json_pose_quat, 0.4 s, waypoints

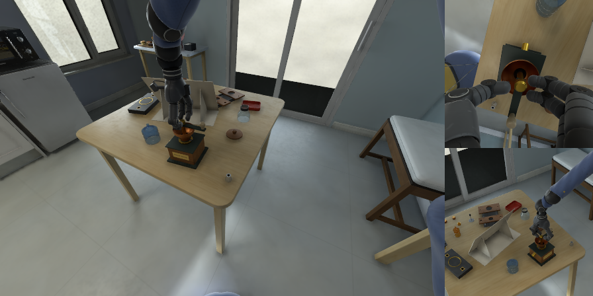R 696 141 182, 0 0 -100, 98 -18 0, 29, tips 0 -26 158, 15 25 160, -15 25 160. Base. Camera 138 -3 554, 74 -2 -68, -3 -100 0
{"arm": {"position": [0.696, 0.141, 0.182], "rotation": [0.001, 0.768, 0.641, 0.001], "gripper": 0.029, "thumb": [0.000, -0.026, 0.158], "index": [0.015, 0.025, 0.160], "middle": [-0.015, 0.025, 0.160]}, "base": [0.000, 0.000, 0.000]}

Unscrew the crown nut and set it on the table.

{"arm": {"position": [0.696, 0.142, 0.182], "rotation": [0.000, 0.921, 0.391, 0.000], "gripper": 0.028, "index": [0.015, 0.024, 0.160], "middle": [-0.015, 0.026, 0.160]}}
